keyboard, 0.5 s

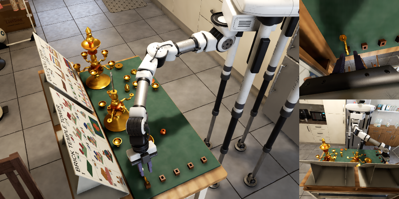R -26 972 557, 14 95 -27, 90 -1 44, 27. Base. Camera 1058, -1 71 71, 100 1 0

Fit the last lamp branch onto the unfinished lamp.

> f6 s8
